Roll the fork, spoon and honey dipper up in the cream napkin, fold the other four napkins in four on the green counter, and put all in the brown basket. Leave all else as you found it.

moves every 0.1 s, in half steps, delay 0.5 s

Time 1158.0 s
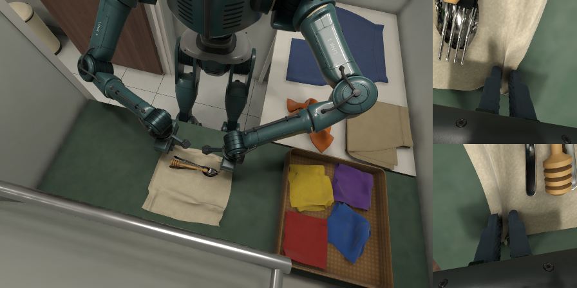C569 R461688316500600501471501404011e404636365 L516687299500600500529500596010e581596314

hold
hold
hold
R498504500 L500504498
R498502500 L500502498
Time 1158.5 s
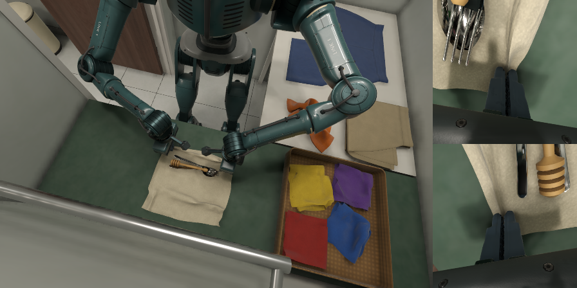C569 R460688315500600500471500404002e404635364 L516687298500600500529500596002e580596314

R498498498500502500500 L500498498500500498500
R500494498 L500494498
R500488496 L498488496
R498486496 L498484494
R498486494 L500482492
R496486492 L500482490502500500500
R496488492502500500500 L498484488504500500500
R496490492506500498500 L498488488506500498500
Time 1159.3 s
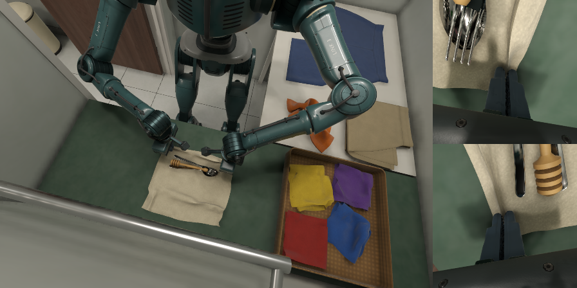C569 R460687315500600500471500404002e404635364 L516686297501600500529500596002e580596314

R498492492510500498500 L498490490510500496500
R496494490514500496500 L498490488514500496500
R496494488514500496500 L498492486514500496500
R496494486514500496500 L496494486514500496500
R496494488512500496500 L496494488512500496500
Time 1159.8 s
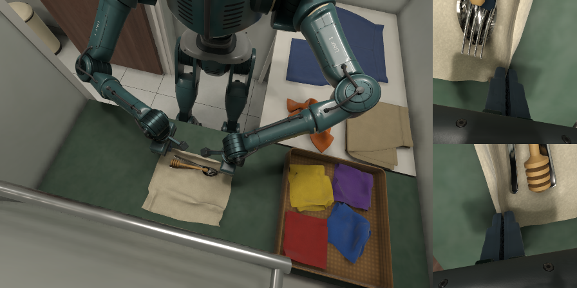C569 R459683313500600502471502404002e404634362 L516681295501600502529498596002e580594314

R496494488512500496500 L496496488512500496500
R496498490508500498500 L498498490508500496500
R496500492506500498500 L498498492506500498500
hold
hold
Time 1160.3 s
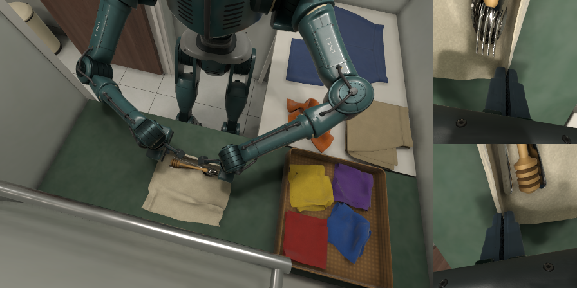C569 R458682310504599514471515405002e407632358 L515679291504599514529485595002e575595312

R500500500
hold
hold
R500500496502500500500 L500500496502500498500
R498498494506500498500 L498498492504500498500
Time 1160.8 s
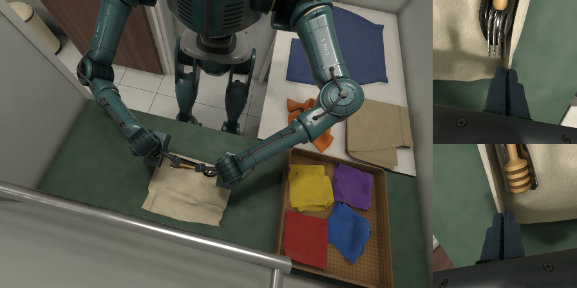C569 R457681308506598520471521407002e408631356 L514678289506598521529479593002e572596312

R496496490508500498500 L496498490508500498500
R496496486510500498500 L496496488510500498500
R498496486512500498500 L498498486510500496500
R496496486512500496500 L496498486510500496500
R496498488510500496500 L496498486510498496500
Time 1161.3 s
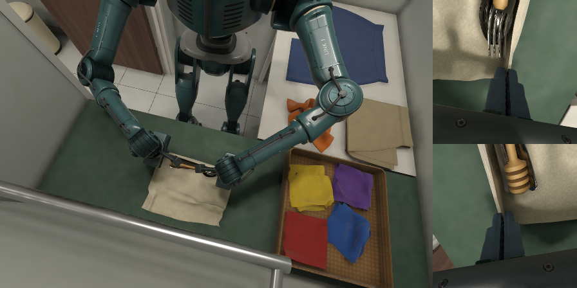C569 R457681307507597522471523407002e409630355 L514678289507597522528477593002e570596312

R496498488510500498500 L496498486508500496500
R496500488508500498500 L496500488508500498500
R496500488508500498500 L496502488508500498500
R496502488508500498500 L496504488508500496500
R496502488508500498500 L496504488506500498500
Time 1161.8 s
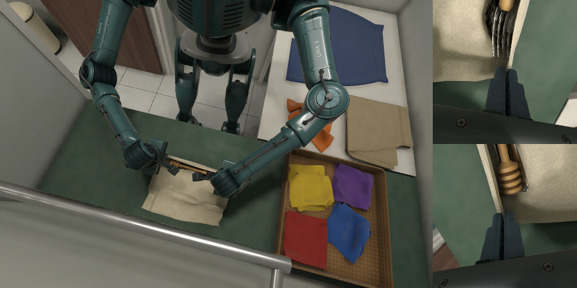C569 R456680304510594531472533410002e413628351 L513677285510594531527467591002e563598311

R498504490506500498500 L498504488506500498500
R498504492506500498500 L498504492506500498500
R498502494 L498504494504500498500
R498502496502500500500 L498504496
L500502498502500500500
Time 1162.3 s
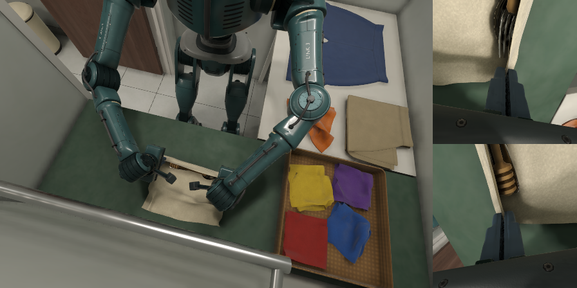C569 R455680300511591539473541413002e418626347 L512678282512592538526460588002e554601311

R500500498
hold
R500500500
hold
hold
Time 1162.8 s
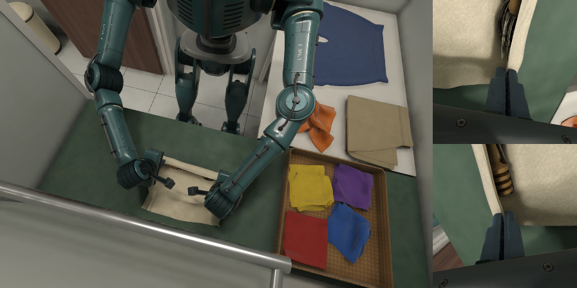C569 R455681299512590542473544414002e420624345 L512679280513590542526456586002e549603312

R500502500502500498500 L500502498
R500504498 L498502496
R498504494 L498504496
R498504494 L498506496
R498504494 L498506494
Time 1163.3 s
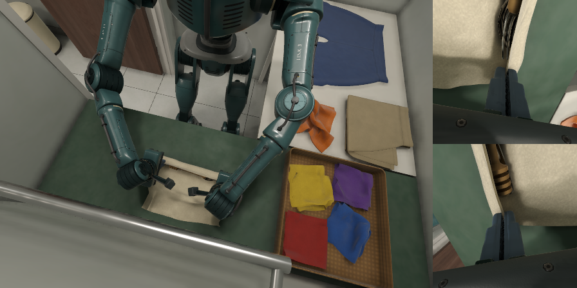C569 R455681299512590542473543414002e420624345 L512679280513590542526456586002e549603312

R498506496 L498504496
R498504496 L498504496
hold
hold
R500502500
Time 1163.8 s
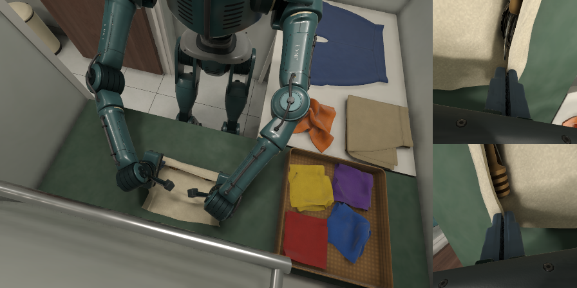C569 R455682298513590542474544414002e422624344 L511680279513590542526456586002e546604313

hold
hold
R500500500500500500510 L500500500500500500506
R500498500500500500512 L500500498500502500512
R498496498498500500500 L500498498498502500500
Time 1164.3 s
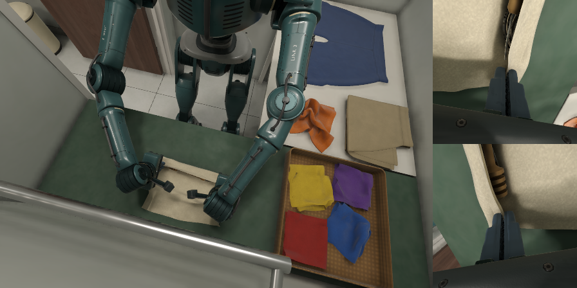C569 R454682297513590542474544414002e422624343 L511680279513590542526456586002e544605313

R498490494494500500500 L498494498496500502504
R496482492492500502500 L498484494492500502500
R496476490490500504504 L498476490490500502500
R496474486490500504500 L496474486490500504500e524470492
R496476484488500504505 L496476484488500504506
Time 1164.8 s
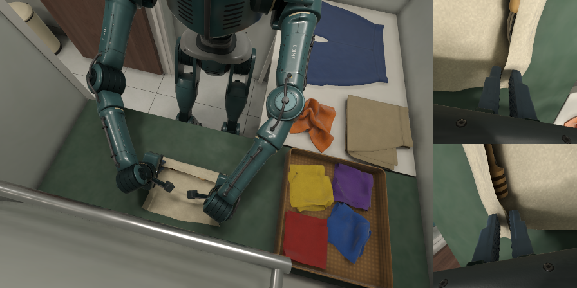C569 R454682297513590542474544414014e422624344 L511680279513590541527457586014e545605313

R494484476486500504500 L494484478486500504500
R492490468482500504504 L492490472482500506505
R490494458480500506500 L490494466480500506500
R488494450480500506504 L488496462480500506504
R488496448482500506500 L488498460482500506500
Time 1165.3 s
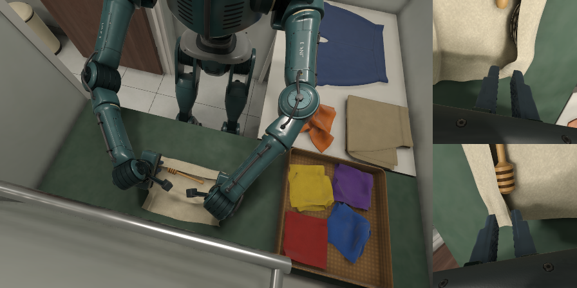C569 R453676294510594533473535410023e418622344 L510674276511594533528466590022e551598311

R488500448482500506503 L488498458482500506500
R488502450480500506500 L488500460480500506500
R490504456480500506500 L490504464480500506504
R490508458480500506500 L492508468482500506500
R492512460482500504503 L492512468482500506500
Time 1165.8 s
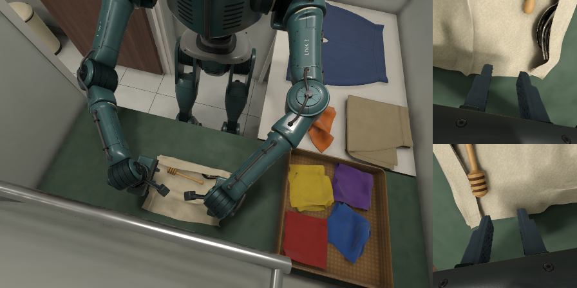C569 R450674282505598517471517406031e419619342 L507673266505599516529483594031e553596311

R492514464484500504500 L492516472484500506500
R494514468486500504500 L494516476486500504500e496502500
R496512478488500504500 L496512482490500502500
R496510486492500504500 L496508488492500502500
R498506494 L498506496
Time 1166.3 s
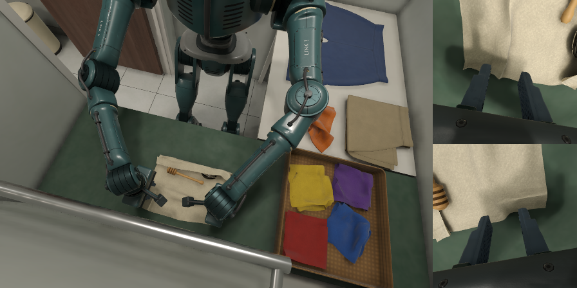C569 R448676270500600499471499404037e421617340 L505674256500600499529501596035e553597311

R500502496498500500500 L500502498
hold
hold
hold
R498504502504500500500 L500506496502500500500
